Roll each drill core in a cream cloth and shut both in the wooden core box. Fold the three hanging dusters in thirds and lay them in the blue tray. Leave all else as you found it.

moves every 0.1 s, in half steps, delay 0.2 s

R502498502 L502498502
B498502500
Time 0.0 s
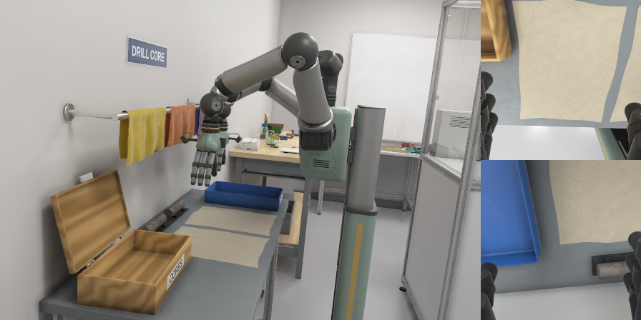C510 R482586691501600500475500403126t500425645i523574647m500574647r477574647e526493747 L476575582500600500525500597126t500576645i523426647m500426647r477426647e538474546

B492509500
B484518500
L508498493 B477527500
B470534500
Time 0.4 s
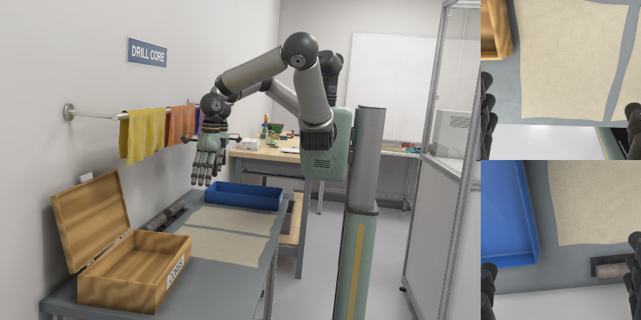C510 R483586689501600499475500403126t500425645i523574647m500574647r477574647e527493746 L476575581500600499525501597126t500576645i523426647m500426647r477426647e538474545

B464540500
B460544500
R502500500 B458547500
B457549500
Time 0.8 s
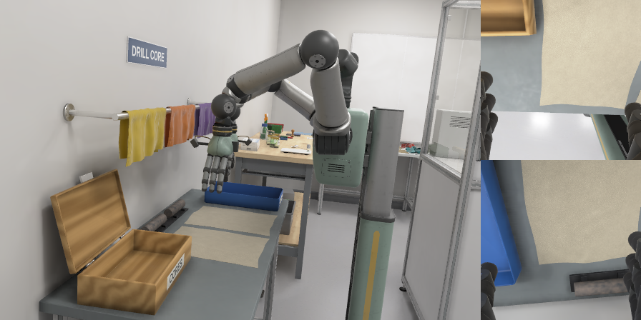C510 R493586669501600500475500403126t500425645i523574647m500574647r477574647e536493729 L487575561500600500525500597126t500576645i523426647m500426647r477426647e548474528

B457548500
B459546501
B463542501
B468537500
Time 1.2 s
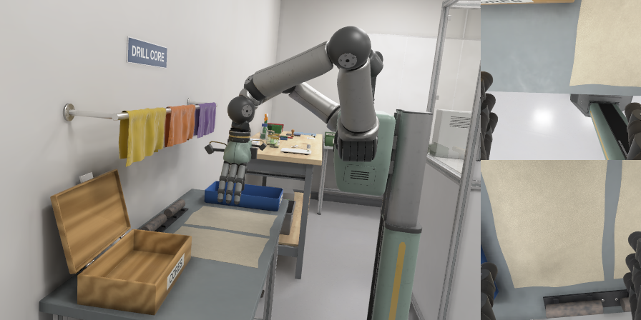C510 R506586644501600500475500403126t500425645i523574647m500574647r477574647e549493704 L500575536500600500525500597126t500576645i523426647m500426647r477426647e560474503

L500498506 B473530500
B480522500
B488513500
hold
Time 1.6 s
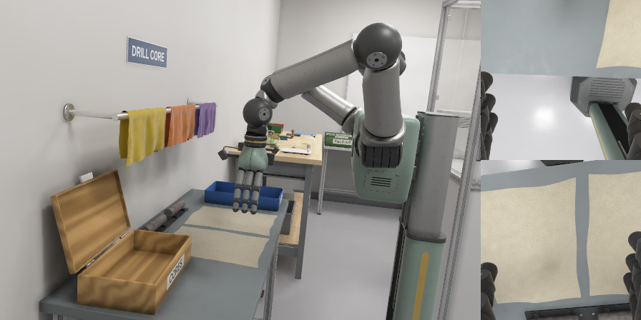C510 R515586626501600500475500403126t500425645i523574647m500574647r477574647e559493685 L509575517500600500524500597126t500576645i523426647m500426647r477426647e570474484

hold
hold
hold
hold
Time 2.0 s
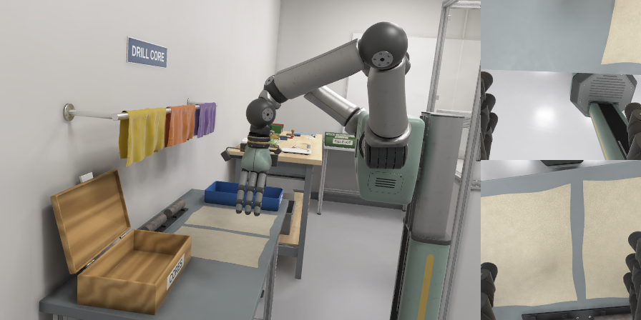C510 R516586624501600500475500403126t500425645i523574647m500574647r477574647e561493681 L510575516500600500524500597126t500576645i523426647m500426647r477426647e572474480

hold
hold
hold
R500500504500500502500
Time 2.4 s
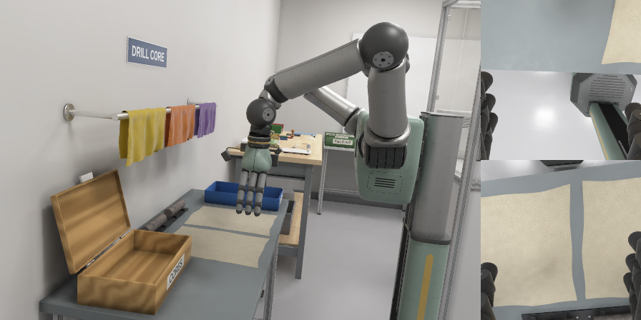C510 R517586624501600500475500403126t500425645i523574647m500574647r477574647e561493681 L511575515500600500524500597126t500576645i523426647m500426647r477426647e573474480

R498500508503496508500t500503500i500496500m500496500r500496500
R493500512507490516500t500507500i500493500m500493500r500493500 L504498500
R489500515511488523500t500510500i500490500m500490500r500490500
R487500517511488523500t500511500i500490500m500490500r500490500
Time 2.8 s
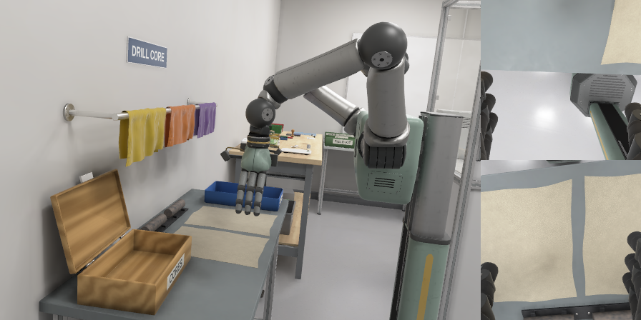C510 R515586625497600502477501403126t500426645i523571647m500571647r477571647e561493681 L510575516500600500524500597126t500576645i523426647m500426647r477426647e572474480

R487502517511486523500t500509500i500496500m500496500r500496500
R487504519510486525500t500506499i500496499m500496499r500496499
R487504519510486527500t500499499i500497499m500497499r500497499
R485502519510486527500t500499500i500497500m500497500r500497500
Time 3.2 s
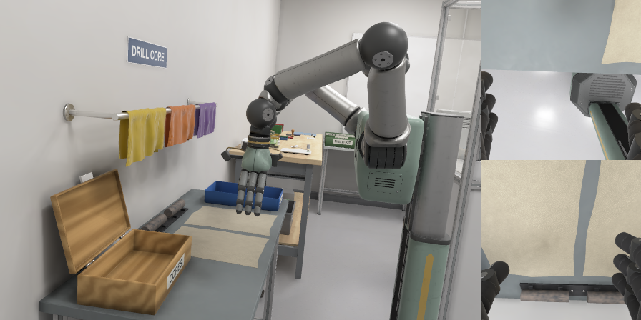C510 R512587628479597508487506401105t500438646i523561647m500561647r477561647e563491681 L511575515500600500524500597126t500576645i523426647m500426647r477426647e572474480

R485502521512484527500t500501500i500499500m500499500r500499500
R485504521512484527500t500505501i500496501m500496501r500496501e506494500
R487504519510486527500t500501500i500499500m500499500r500499500
R487502519510486525500t500502500i500499500m500499500r500499500
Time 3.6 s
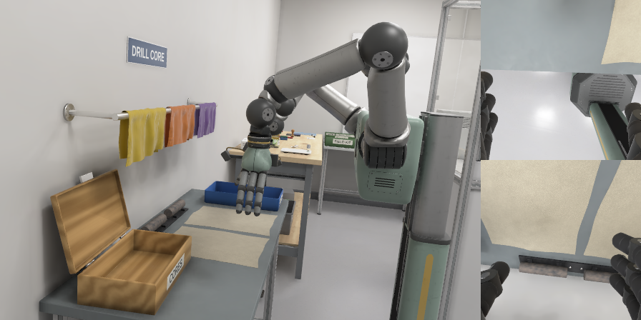C510 R507588633459590513496512401102t500438645i523558647m500558647r477558647e564490683 L511575515500600500524500597126t500576645i523426647m500426647r477426647e572474480

R487502519511486523500i500501500m500501500r500501500
R487504517511488523500
R487504515509488523500i500501500m500501500r500501500
R489504515509488521500
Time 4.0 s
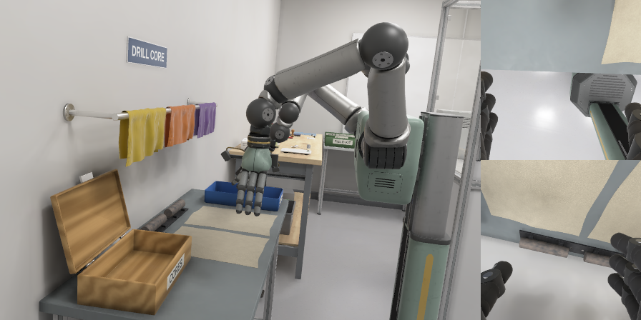C510 R503589637442580515503520402099t500441645i523557647m500557647r477557647e565489684 L511575515500600500524500597126t500576645i523426647m500426647r477426647e573474480

R495500512505494512500
Rt500499500
R502498500500500502500
hold
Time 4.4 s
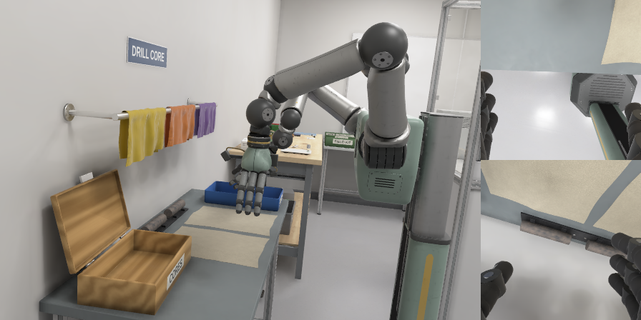C510 R501589639433572515507526404098t500441645i523557647m500557647r477557647e565491685 L510575516500600500524500597126t500576645i523426647m500426647r477426647e573474480

hold
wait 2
R504498504
hold
R504498502
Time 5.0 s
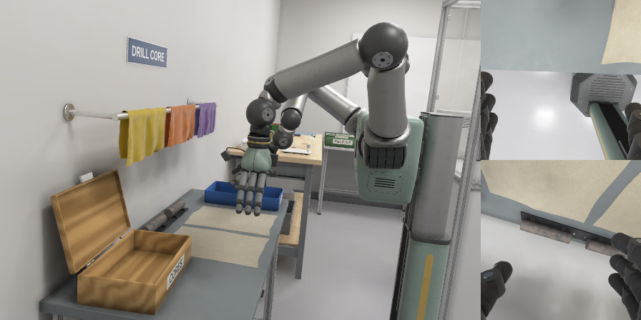C510 R501589639432572515507526404099t500440645i523557647m500557647r477557647e565491685 L510575515500600500524500597126t500576645i523426647m500426647r477426647e573474480

hold
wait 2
L502498500
L502498498502496502500
L502498492502492502500
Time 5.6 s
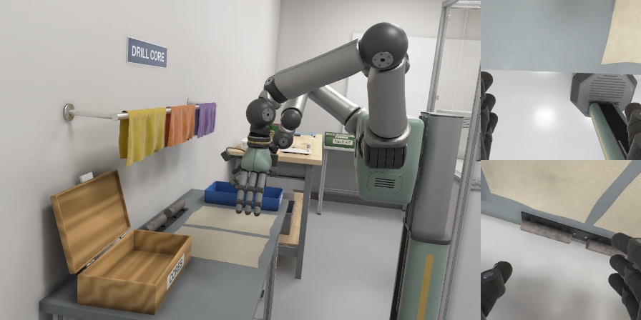C510 R501589639432572515507526404099t500440645i523557647m500557647r477557647e565491685 L510575515500600500524500597126t500576645i523426647m500426647r477426647e573474480

L501498488504488502500
L499498486506484504500
L499498482506480506500
L501500480508476506500
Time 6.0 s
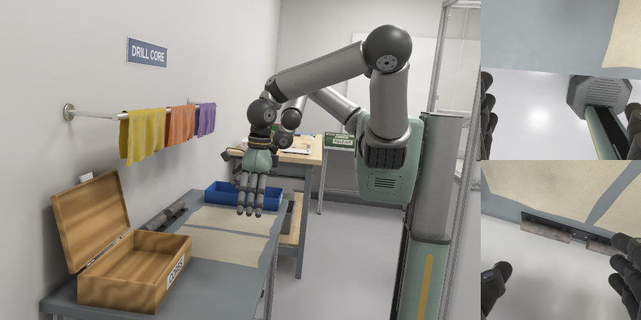C510 R501589639432572514507526404099t500440645i523557647m500557647r477557647e565491685 L510575513498600502518498598126t500576645i523426647m500426647r477426647e574475477

L501504478510472505500
L501506476512470505500
L499510478512468505500
L499514480514466505500
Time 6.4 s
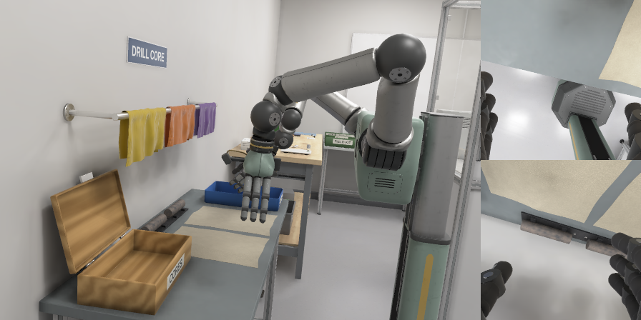C510 R501589639432572514507526404099t500440645i523557647m500557647r477557647e565491685 L509576509493599508499492600126t500576645i523426647m500426647r477426647e579481470

L501518484516464503500
L501520490518462501500
L498526496520462501500e512562461
L496530504520462499500e509572458
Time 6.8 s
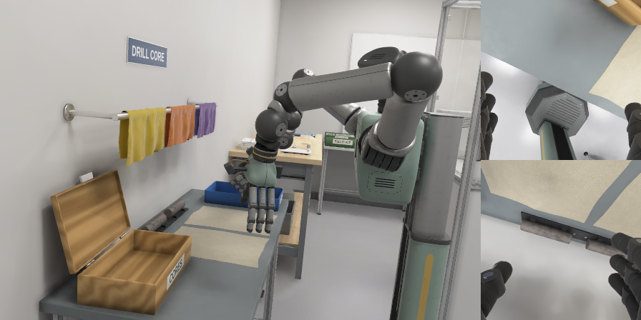C510 R501589639432572514507526404099t500440645i523557647m500557647r477557647e565491685 L509580504487598517473480594126t500576645i523426647m500426647r477426647e585490462

L495534514522464497500e502576464
L495536524522464495500e496578470
L492538536522466493500e488584473
L491538548523468491500e479586479
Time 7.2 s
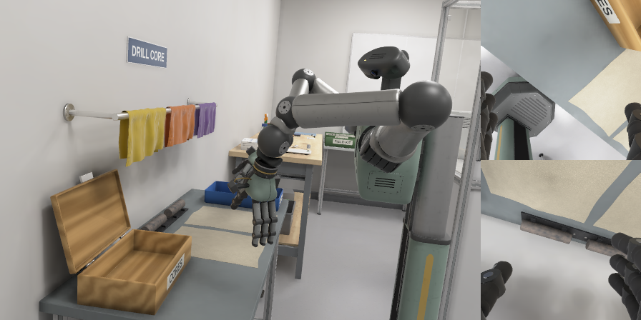C510 R501589639432572514507526404099t500440645i523557647m500557647r477557647e565491685 L507587506482594529448466578126t500576645i523426647m500426647r477426647e587504454

L488534557523472491500e471580488
L486532569523474489500e460578496
L485528577521478487500e450576501
L487524585517480487500e441568510
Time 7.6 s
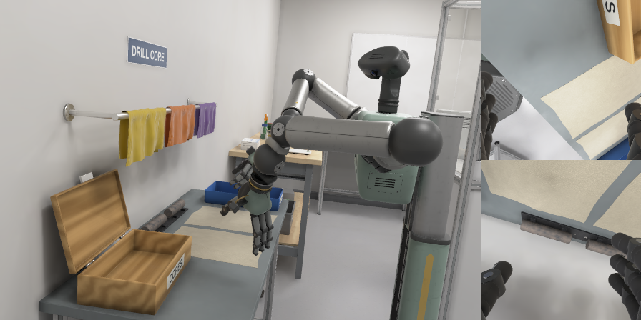C510 R501589639432572514507526404099t500440645i523557647m500557647r477557647e565491685 L504595517480589541429458557126t500576645i523426647m500426647r477426647e583522449

L486518589513482489500e437558518
Re498502500 L490516594511486489500e430550524
L492508596509488489500e428538530
L492502596507488490500e420524537
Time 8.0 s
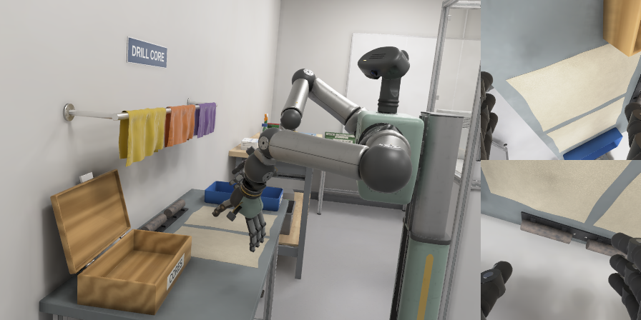C510 R501589639432572515507526404099t500440645i523557647m500557647r477557647e565491685 L501601536482585549418459540126t500576645i523426647m500426647r477426647e572536451

L494502592503490490500e419512543
L497496584498492494500e425502545
L497494578494492496500e427492550
L500494570492492498500e431482552
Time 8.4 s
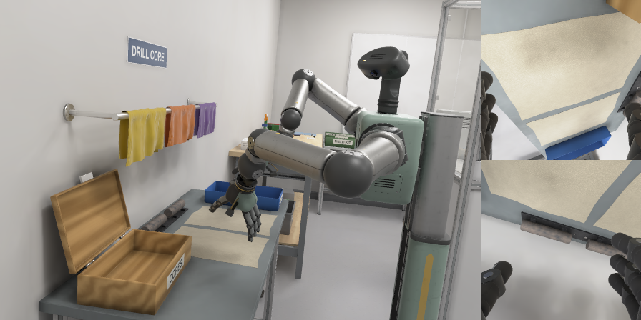C510 R501589639432572515507526404099t500440645i523557647m500557647r477557647e565491685 L498602556484585550412465532126t500576645i523426647m500426647r477426647e555542459

L498492562490492501500e435474554
Re498500500 L497490554488492503500e440464556
L493488544486492505500e446456557
L492486534486490507500e454454555
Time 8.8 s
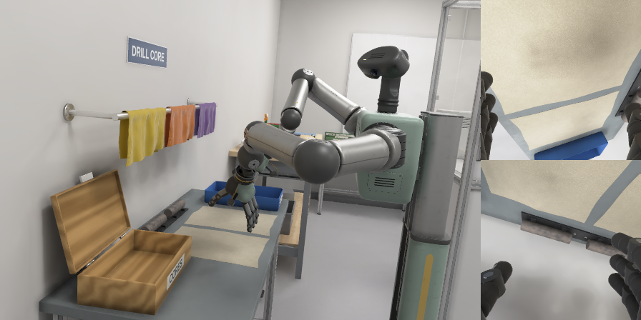C510 R501589639432572515507526404099t500440645i523557647m500557647r477557647e565491685 L497601570482588544410468529126t500576645i523426647m500426647r477426647e541538470

L490484527485490509500e463446552
L489484519485490511500e469446552
L485484513485490513500e475448549
L483482509487490513500e481446545
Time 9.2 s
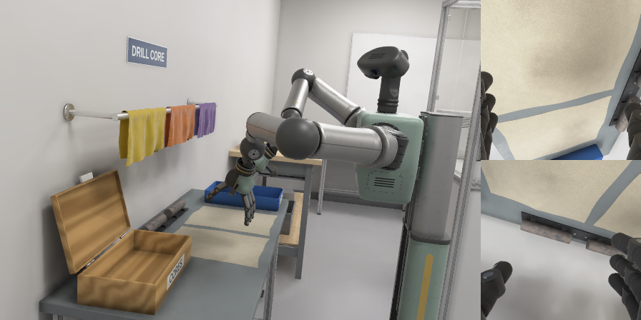C510 R501589639432572515507526404099t500440645i523557647m500557647r477557647e565491685 L495598577475591533410466526126t500576645i523426647m500426647r477426647e531527481

L484482503489488513500e487448541
L484480499489490513500e492452540
L484480497489492511500e494458536
L484480497491492511500e496462532
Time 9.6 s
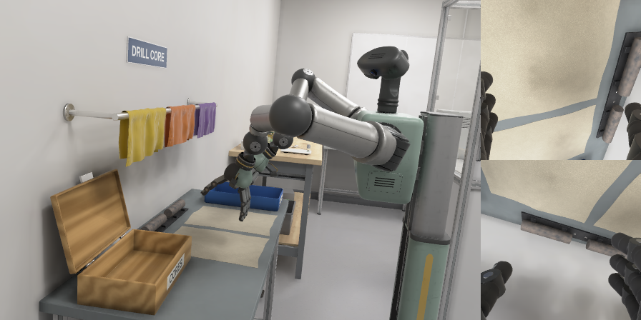C510 R501589639432572515507526404099t500440645i523557647m500557647r477557647e565491685 L490595578463590522411459522126t500576645i523426647m500426647r477426647e527516491

L486482495493492512500e498468528
L488486495493492510500e499474524
L490488495496494508500e501478520
L494488498498496506500e501484512
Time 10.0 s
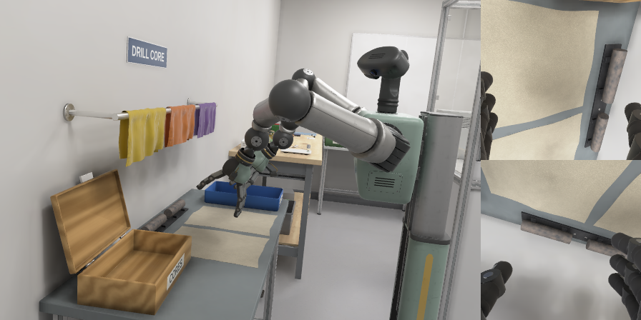C510 R501589639432572515507526404099t500440645i523557647m500557647r477557647e565491685 L486591576455588514414453519126t500576645i523426647m500426647r477426647e527507497

L498492498498498504500e499492510
hold
hold
hold
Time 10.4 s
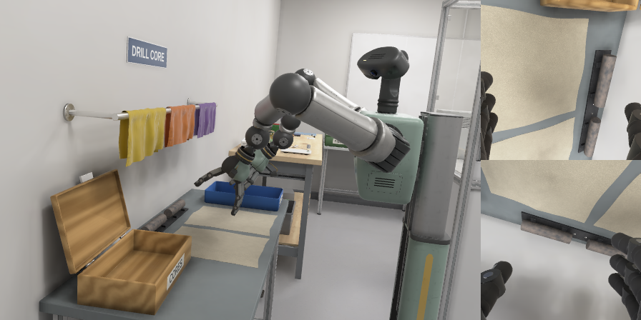C510 R501589639432572514507526404099t500440645i523557647m500557647r477557647e565491685 L485589576451587511415450518126t500576645i523426647m500426647r477426647e527503500

hold
hold
L506496500
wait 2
R500498502502498500500 L500500502
R490502505504494496500t500504500i500497500m500497500r500497500 L492504507t500496500i500504500m500504500r500504500
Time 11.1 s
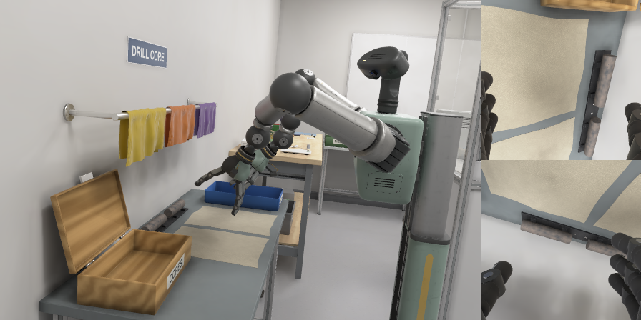C510 R501589639432572514507526404099t500440645i523557647m500557647r477557647e565491685 L485589576451587511415450518126t500576645i523426647m500426647r477426647e527503500

R479508509508488495500t500507500i500493500m500493500r500493500 L481506513t500493500i500508500m500508500r500508500
R473510512510484493500t500510500i500490500m500490500r500490500 L475508516t500490500i500510500m500510500r500510500
R473510512510482493500t500510500i500489500m500489500r500489500 L475510518498500500500t500489500i500510500m500510500r500510500
R473508512510482493500i500489500m500489500r500489500e501510512 L477510517498500498500t500491500i500510500m500510500r500510500
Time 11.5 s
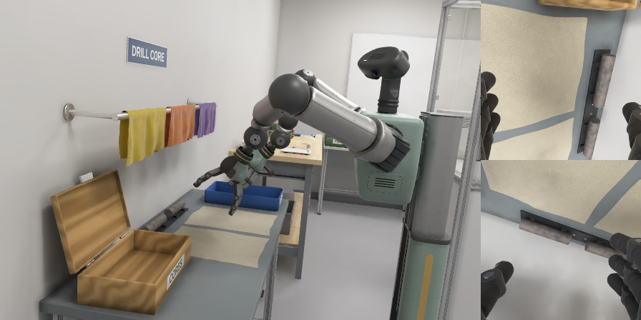C510 R499590640433573514512529405094t500443645i523555647m500555647r477555647e565492687 L483590577451587511415450518124t500572645i523430647m500430647r477430647e526504501

R473508510510484495500t500506500i500489500m500489500r500489500e500508508 L477508517t500492500i500511500m500511500r500511500
R471508510510482495500t500506500i500495500m500495500r500495500e498510508 L475508516t500494500i500511500m500511500r500511500
R471510512510482493500t500507500i500495500m500495500r500495500 L475510518t500494500i500511500m500511500r500511500
R469510512510482493500t500508500 L473510518500500500500t500493500i500511500m500511500r500511500
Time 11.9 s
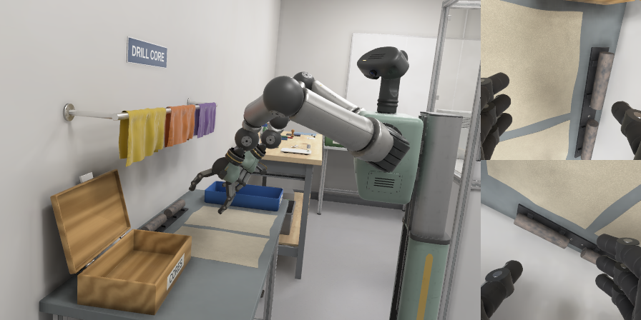C510 R492592643435576511526535410072t500452646i523542647m500542647r477542647e565494689 L477592581453587510415452519100t500561646i523443647m500443647r477443647e524506506

R469510512512480493500t500504499i500495499m500495499r500495499 L471510518t500492499i500511500m500511500r500511500
R467510512513480491500t500500499i500499500m500499500r500499500e492524507 L471510518500500498500t500491499i500510500m500510500r500510500
R467510512513480491500t500501499e487532509 L471510518t500491500i500505500m500505500r500505500
R467512514512480493500t500502500e488526503 L471512520t500490500i500504500m500504500r500504500
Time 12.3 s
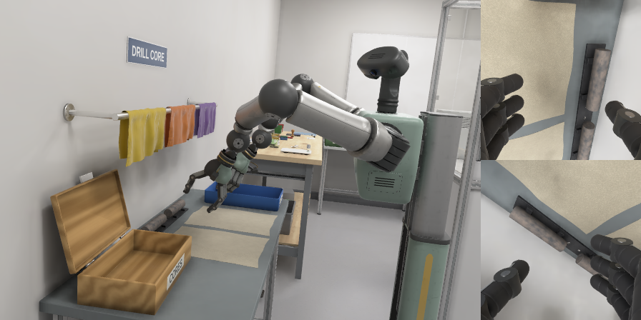C510 R485595645438578509540541418060t500459645i523537647m500537647r477537647e564496690 L470595585453588510414452519080t500554646i523456647m500456647r477456647e521508511

R467510512512480493500t500503500 L471512520500500500500t500490500
R467512512513480491500 L471510520t500498500i500503500m500503500r500503500
R465510512512480493500e483522491 L471510518500500500500t500487499i500509499m500509499r500509499
R467510512512480493500e482530495 L471510518t500499500i500500499m500500499r500500499
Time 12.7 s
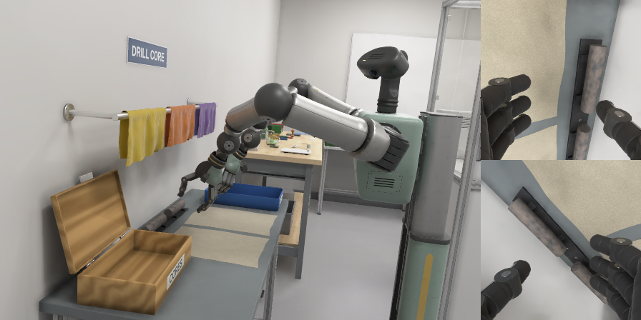C510 R477598648443582508555545430059t500460645i523537647m500537647r477537647e562501691 L463598589454588510414453519064t500544645i523462647m500462647r477462647e519510517

R469510512513480491500e483528491 L471510520500500498500t500496500i500500499m500500499r500500499
R467510512512480493500e481528487 L473510520t500501500i500496500m500496500r500496500
R467510512512482493500e479530485 L473510518
R469510510512482493500e479526481 L473510516500500500500
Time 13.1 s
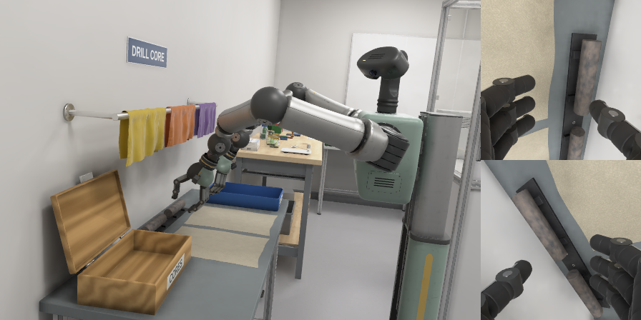C510 R469601651447585507568547444058t500461645i523537647m500537647r477537647e559505689 L456601593455589509413454519055t500538645i523465646m500465646r477465646e517513523

R471508510510482493500e480516475 L473510518
R471510510510482493500 L473508516500500500500
R471508510510482495500 L475508516
R471510510510484495500 L477510517500500500500
